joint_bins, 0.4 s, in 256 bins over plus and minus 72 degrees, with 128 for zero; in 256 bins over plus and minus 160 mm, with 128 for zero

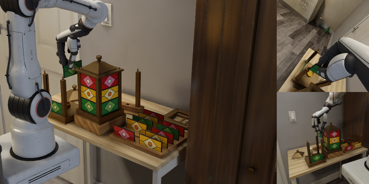R joints -14 -7 116 18 85 -122, 405 237 270, -1 5 -100, -12 99 5, 0, tips 21 56 176, 33 77 178, 9 76 178, -15 61 79, -31 59 72. Torso joints 477. Base. Camera -649 -1172 850, 68 63 -38, 69 -73 1

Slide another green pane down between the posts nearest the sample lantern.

128 129 130 129 126 127 0 128 128 128 128 128 128 128 128 128 128 128 128 128 128 128 128 128 128 128
